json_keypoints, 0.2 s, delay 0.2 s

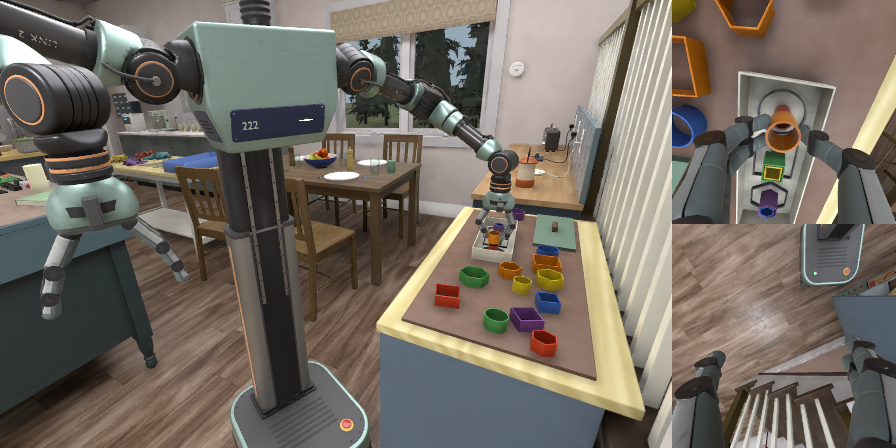R 363 -368 309, 0 0 -100, 0 100 0, 126, tips 0 -75 146, 12 74 147, -12 74 147. L 297 630 82, 0 0 -100, -85 -53 0, 28, tips 0 23 145, 12 -22 146, -12 -22 146. Base. Camera 849 -337 534, -78 51 -36, 56 83 -5
{"right": {"points": [363.4, -368.1, 429.0, 363.2, -441.0, 309.0, 363.1, -294.9, 309.1], "thumb": [0.0, -74.9, 145.6], "index": [11.5, 73.7, 146.7], "middle": [-11.5, 73.7, 146.7]}, "left": {"points": [297.0, 629.4, 202.3, 276.5, 617.1, 82.3, 317.0, 642.5, 82.3], "thumb": [0.0, 23.0, 145.4], "index": [11.5, -21.6, 146.0], "middle": [-11.5, -22.2, 146.2]}, "base": [0.0, 0.0, 0.000]}

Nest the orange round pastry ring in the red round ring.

{"right": {"points": [363.3, -368.2, 429.1, 363.1, -441.0, 309.0, 363.0, -294.9, 309.3], "index": [11.5, 73.6, 146.8], "middle": [-11.5, 73.6, 146.8]}, "left": {"points": [296.6, 630.1, 200.1, 282.6, 621.6, 80.1, 310.2, 638.9, 80.1], "thumb": [0.0, 13.1, 142.4], "index": [11.5, -13.4, 143.7], "middle": [-11.5, -15.4, 144.4]}, "base": [0.0, 0.1, 0.000]}
